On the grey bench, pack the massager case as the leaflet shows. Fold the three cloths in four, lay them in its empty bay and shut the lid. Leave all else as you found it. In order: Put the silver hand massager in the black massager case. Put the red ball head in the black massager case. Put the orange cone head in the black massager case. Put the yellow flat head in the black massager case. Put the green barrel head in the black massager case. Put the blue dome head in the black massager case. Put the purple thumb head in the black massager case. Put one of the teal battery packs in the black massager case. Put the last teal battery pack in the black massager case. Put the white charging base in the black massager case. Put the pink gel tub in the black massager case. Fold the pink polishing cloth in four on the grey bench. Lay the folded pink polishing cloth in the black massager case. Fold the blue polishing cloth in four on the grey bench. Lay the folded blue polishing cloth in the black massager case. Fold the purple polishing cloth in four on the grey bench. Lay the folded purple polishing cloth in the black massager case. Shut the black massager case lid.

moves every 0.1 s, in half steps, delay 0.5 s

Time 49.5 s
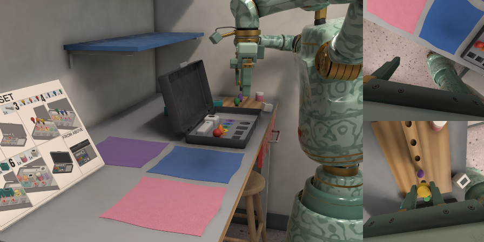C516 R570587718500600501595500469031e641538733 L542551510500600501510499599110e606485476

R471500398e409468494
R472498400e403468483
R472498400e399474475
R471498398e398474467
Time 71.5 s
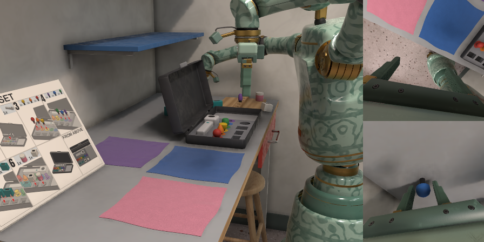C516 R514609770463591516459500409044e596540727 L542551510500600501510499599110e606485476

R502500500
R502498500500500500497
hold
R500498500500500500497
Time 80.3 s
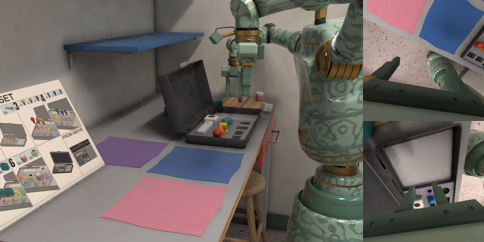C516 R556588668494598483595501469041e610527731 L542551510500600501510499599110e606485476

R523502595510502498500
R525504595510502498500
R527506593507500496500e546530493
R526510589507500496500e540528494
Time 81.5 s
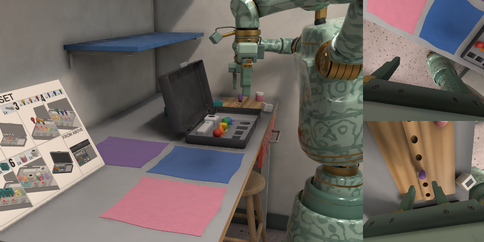C516 R571594726500600499595500469041e643543732 L542551510500600501510499599110e606485476

R502532500
R500530500
R500530500
R502528502
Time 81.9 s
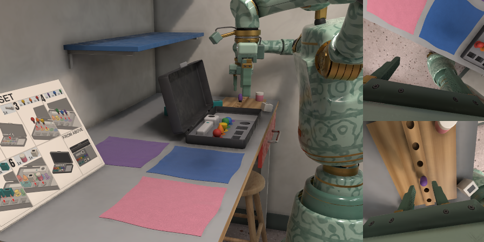C516 R571595727500600500595500469041e644543732 L542551510500600501510499599110e606485476

R502518500
hold
R500500500
R500500500500500500497
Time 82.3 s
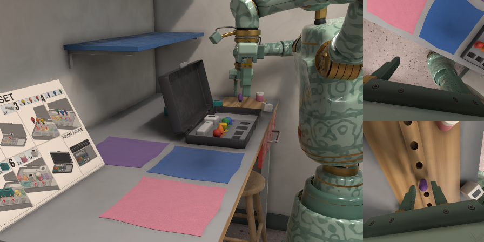C516 R571602727500600499595500469038e643543732 L542551510500600501510499599110e606485476

hold
R502498500500500500497
hold
R500498500500500500497
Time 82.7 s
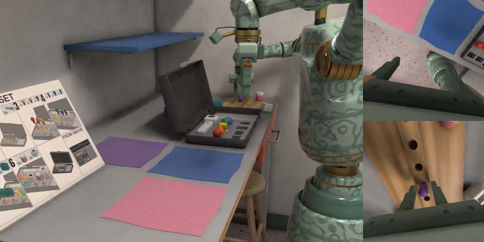C516 R571605727500600500595500469038e643543732 L542551510500600501510499599110e606485476

R500500500
R500500500500500500497
hold
R502498500500500500497
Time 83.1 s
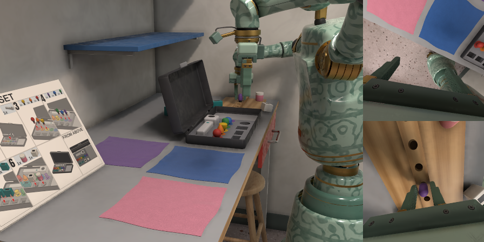C516 R571605727500600500595500469032e643543732 L542551510500600501510499599110e606485476

hold
R500500500500500500497
hold
R500500500500500500497
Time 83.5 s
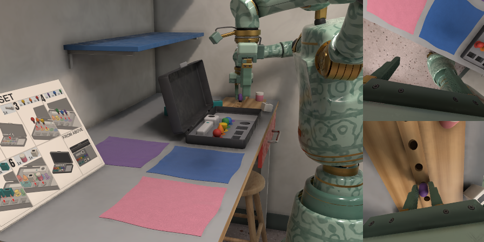C516 R571605727500600500595500469026e643543732 L542551510500600501510499599110e606485476

hold
hold
hold
R500488500
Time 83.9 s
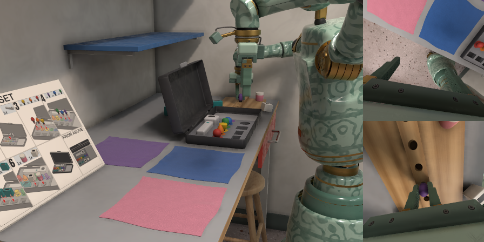C516 R571605727500600500595500469021e643543732 L542551510500600501510499599110e606485476

R500476500
R502466500
R501458496
R495444475
R486432450
R484450432
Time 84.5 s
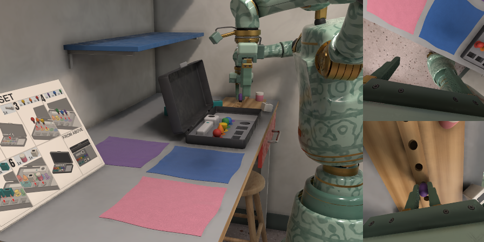C516 R571603727500600499595500469020e643542732 L542551510500600501510499599110e606485476

R482478422
R479492414500500500500
R477494407
R476494401
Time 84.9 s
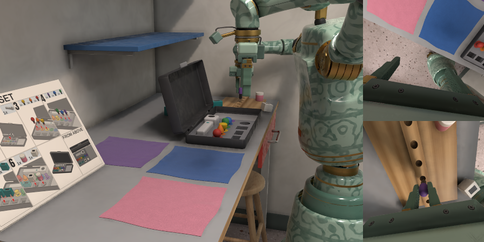C516 R570593723500600500595500469020e642540733 L542551510500600501510499599110e606485476

R476494399
R475496397e408462490
R475498397e405458482
R476498399
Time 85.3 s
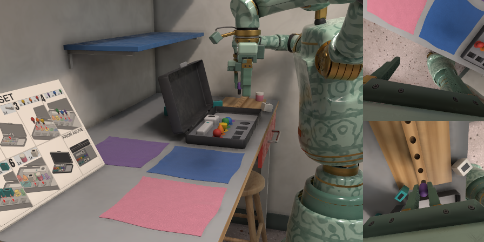C516 R566588706500600500595500469020e631535734 L542551510500600501510499599110e606485476

R476500399
R476508401
R477516403
R475524407
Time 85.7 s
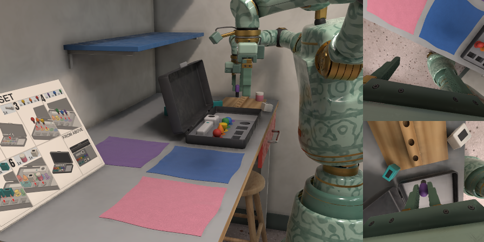C516 R561587684500600501595500469020e611527732 L542551510500600501510499599110e606485476

R476532409
R475542413
R474548422
R484532452
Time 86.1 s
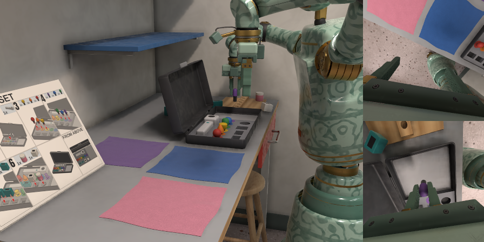C516 R555588662500600501595500469020e589523722 L542551510500600501510499599110e606485476

R495510485498500502500
hold
hold
R500504502
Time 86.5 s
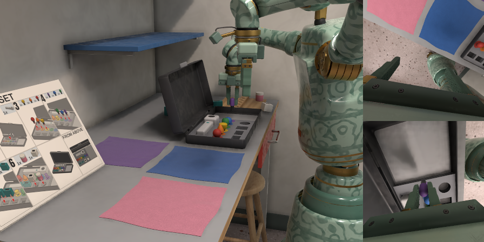C516 R550595643501600501595500469020e571527708 L542551510500600501510499599110e606485476

R501508504
R501512504e500498500
R500512502e500500500
R500512500
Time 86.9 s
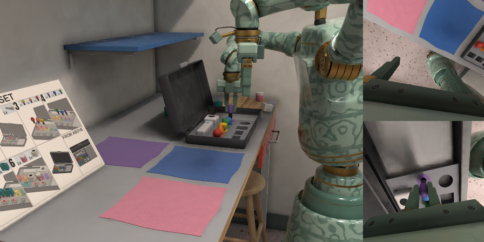C516 R549598639500600500595500469020e569528707 L542551510500600501510499599110e606485476

R502512500
R502514500
R500520502
R500524502
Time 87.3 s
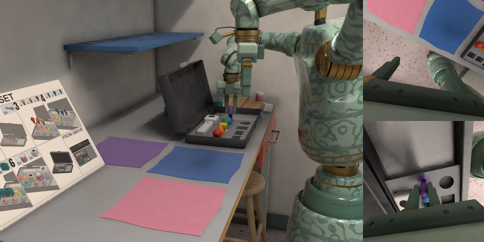C516 R549600640500600500595500469020e569528707 L542551510500600501510499599110e606485476

R503524504
hold
R502500500
hold
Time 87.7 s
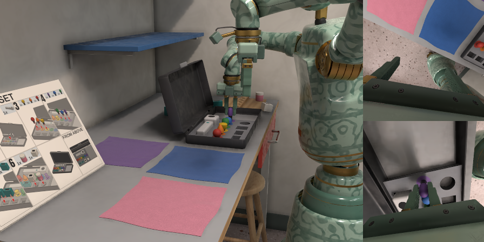C516 R549602639499600500595501469021e569529707 L542551510500600501510499599110e606485476

hold
R500500500500500500512
R500498500
hold
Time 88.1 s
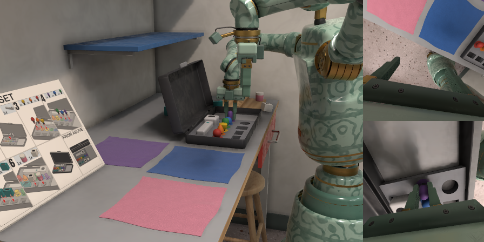C516 R549606640500600500595500469020e569531707 L542551510500600501510499599110e606485476

hold
hold
hold
R500496500
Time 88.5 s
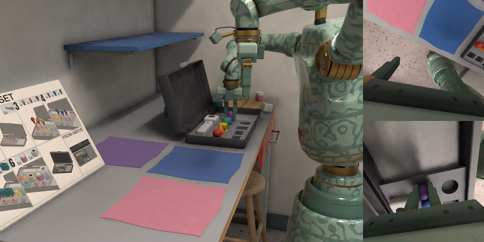C516 R549606640500600500595500469032e569531707 L542551510500600501510499599110e606485476

R500478500
R502456500
R502442500
R500444500
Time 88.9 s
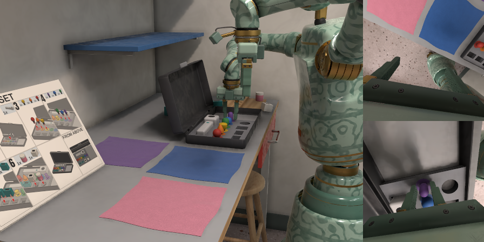C516 R549606640500600500595500469032e569531707 L542551510500600501510499599110e606485476

R500464500
hold
hold
hold
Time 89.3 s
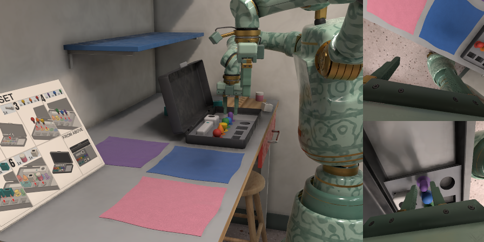C516 R549598639500600500595500469032e570527707 L542551510500600501510499599110e606485476

R511482535492500502504
R520466567483500505508
R525468583479500508500
R523478585479502508500
R520486588481506506500
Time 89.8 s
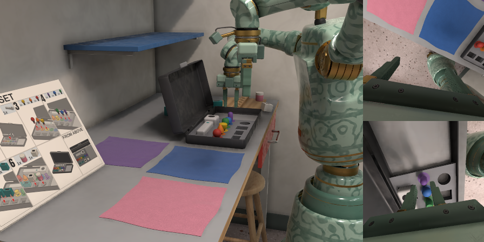C516 R549593639500600500595500469032e570524707 L542551510500600501510499599110e606485476

R518492592481508506503
R517496596479508508500
R514496599479508508500
R512496600481508508500
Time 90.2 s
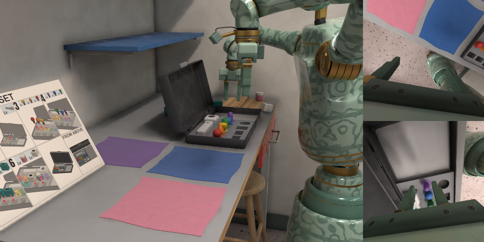C516 R553588654495599488595501469040e594526726 L542551511500600501510499599110e606485476

R507496595481508508503
R498496584479508508500
R493498577479508508500e544516493
R479500569480508510500e522512496
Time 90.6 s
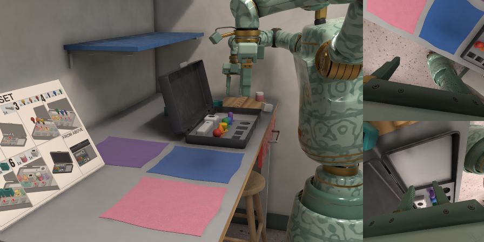C516 R556586674488595472593501463043e623533734 L542551510500600501510499599110e606485476

R464502562480510510500e500504498
R447506564480510512500e476496501
R431510565480510512503
R416512562478512513500
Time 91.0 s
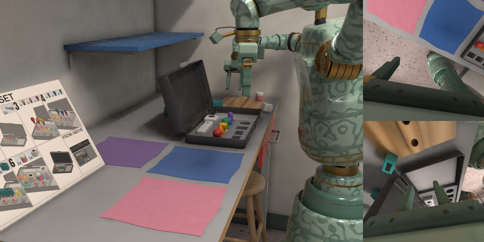C516 R557585694480589458591500458046e639537733 L542551510500600501510499599110e606485476

R409514553478510513500
R408516539484508511500
R405516527488508511500
R399516516491506508500
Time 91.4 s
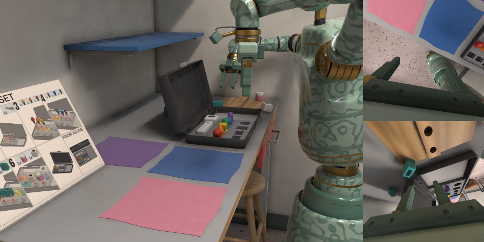C516 R548586708470579446588500452048e635537734 L542551510499600501510499599110e606485476

R395516505493504505500e384508468
R401518493493504505500e390516461
R409520483493504505500
R426522466
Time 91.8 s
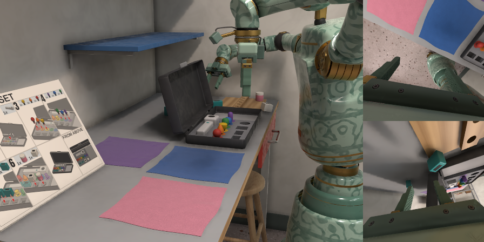C516 R528589719460567437584500446049e615535733 L542551510500600501510499599110e606485476

R437522449498502502500
R443524430
R451524420
R471514445
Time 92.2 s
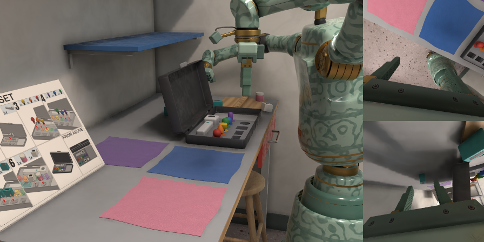C516 R506592720455561434582500443049e591539725 L542551510500600501510499599110e606485476

hold
hold
hold
R495504483498502500500
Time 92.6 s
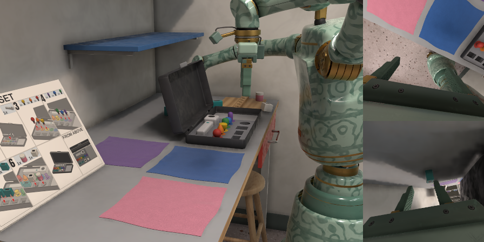C516 R493598708453559434582500443049e582543718 L542551510500600501510499599110e606485476

R489510467498506500500
R488514462500506500500
R487514464500506500500
R487516464500506500500
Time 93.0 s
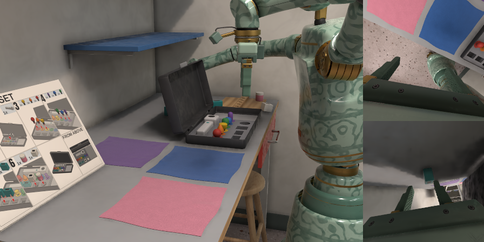C516 R490599704453559434582500442049e581543718 L542551510500600501510499599110e606485476

R487520466500506500497
R487520468
R488520470e481504485
R492512481e488500490
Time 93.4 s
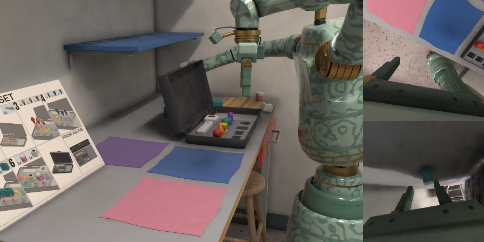C516 R488601697451559435580500439049e581544718 L542551510500600501510499599110e606485476

hold
hold
R500498500500500502493
hold
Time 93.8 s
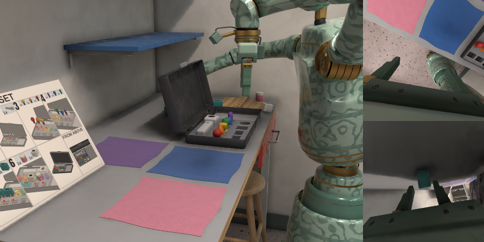C516 R485606690449558437578499437046e579546716 L542551510500600501510499599110e606485476

R502500500500500500493
hold
R500498500500500500493
R500498500
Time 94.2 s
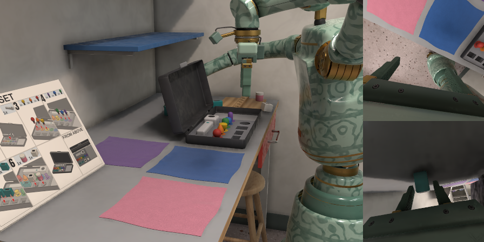C516 R484607688449558437578500437046e578546715 L542551510500600501510499599110e606485476

R500498500500500500493
hold
hold
R502498500
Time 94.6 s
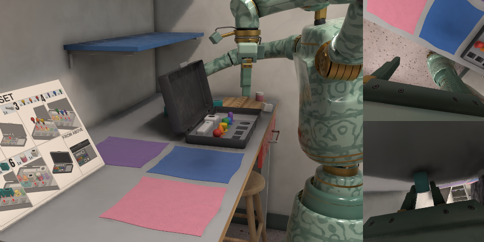C516 R484607688449558437577500437028e578546715 L542551510500600501510499599110e606485476

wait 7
R508472521500498500500
R517448546
R529452564500496500500
R535468573500492500500
R538476580500492500500
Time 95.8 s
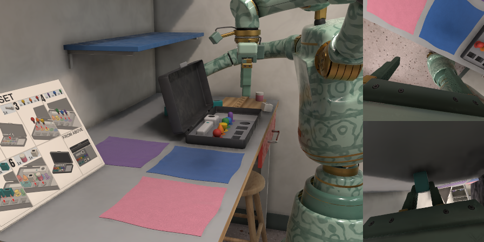C516 R484607688449558437577500437028e579546715 L542551510500600501510499599110e606485476

R542480579500492500500
R549478572500490500500
R557476562500488500500
R571474551500488500500
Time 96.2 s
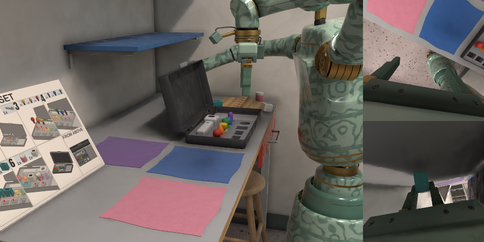C516 R489599699450559436579500439028e583542719 L542551510500600501510499599110e606485476

R585476540500488498500
R587476517500488498500
R582478494498486500500e574474532
R585480477498486500500
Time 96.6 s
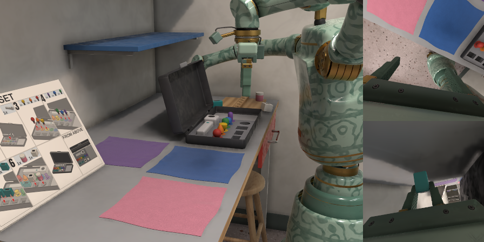C516 R498594715455559433583500444028e586541722 L542551510500600501510499599110e606485476

R591482467500488498500
R594482461500490500500
R593482457498490500500
R586484458498488498500
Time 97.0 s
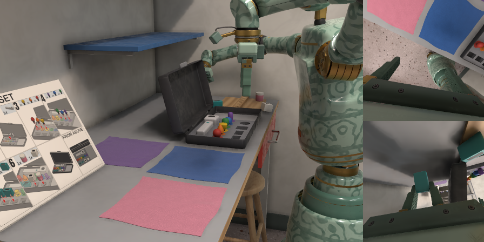C516 R516589722461559429588500452028e601536729 L542551510500600501510499599110e606485476

R575484458500488498500
R557488458500492500500
R540490455498494500500
R526490444
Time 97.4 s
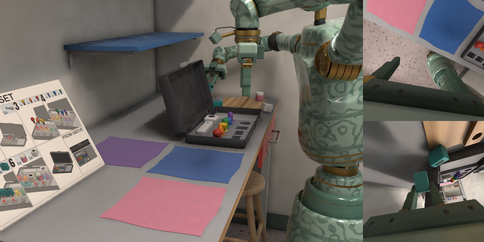C516 R535585715466559427591501459028e623536734 L542551510500600501510499599110e606485476

R517492431500496500500
R508494419
R502492408
R497492401498498500500
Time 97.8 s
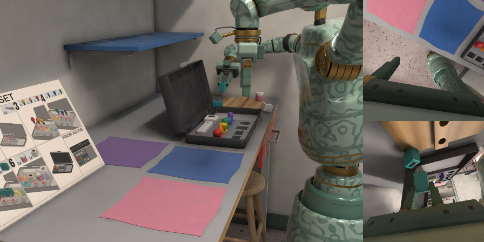C516 R550583706471559425594500465028e636538734 L542551510500600501510499599110e606485476

R491494396
R489494394
R489494396500498500500
R490496400
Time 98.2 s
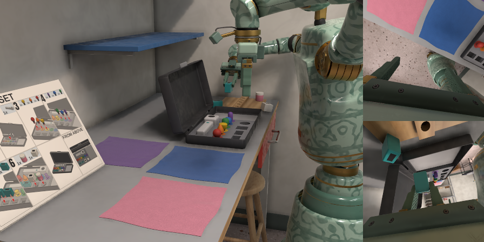C516 R552581690473559424594500467028e639538733 L542551510500600501510499599110e606485476

R491498404
R492498408e432484497
R490498410
R487496413
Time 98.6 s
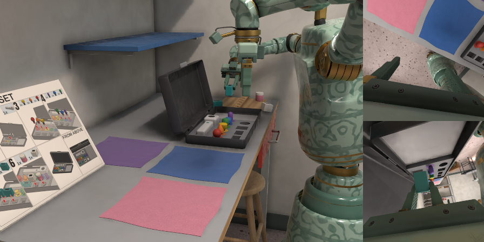C516 R551580668474559424595500468028e631537734 L542551510500600501510499599110e606485476

R486498411
R486498411
R487498413e407470463
R489498413e407470455
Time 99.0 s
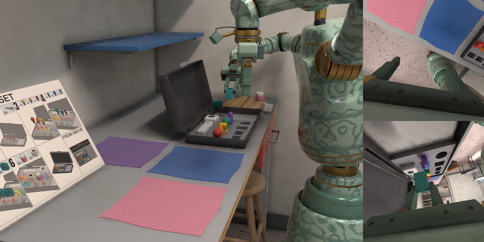C516 R549580647475559423595500469028e616534733 L542551510500600501510499599110e606485476

R493498412e410478447
R497502413e418498449
R501506412e424526448
R509514413498500502500e430548445
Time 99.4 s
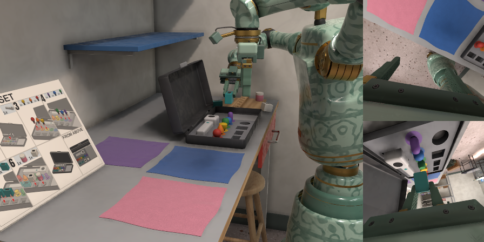C516 R546580628475559423595500469028e596529727 L542551510500600501510499599110e606485476

R515524411
R516532417
R512540426
R504556440500500500500
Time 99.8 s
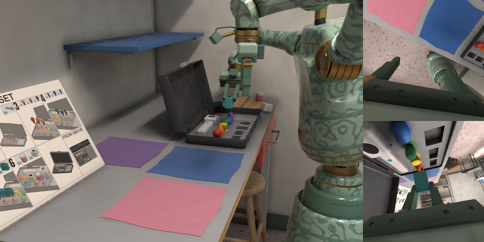C516 R544581609475559424595500469028e578529716 L542551510500600501510499599110e606485476

R499564453e478560453
R499544476e491536473
hold
hold
